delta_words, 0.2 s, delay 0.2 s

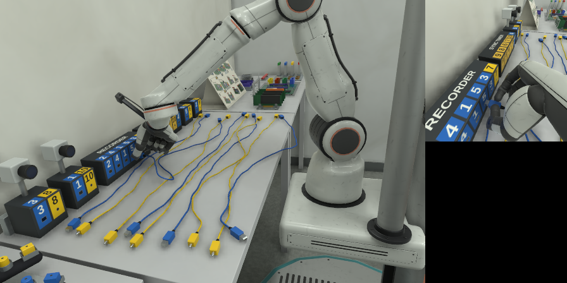R -276 390 936, -56 82 13, 28 4 96, 1, tips 25 51 155, 26 82 156, 9 63 90, -14 61 80, -31 59 73. Base. Camera 429, -3 36 93, 100 8 0

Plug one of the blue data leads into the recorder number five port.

R left 7 away 2 tipaway 1 close 1t501504498i501497498m500500500r500500500l501500500 B500500500
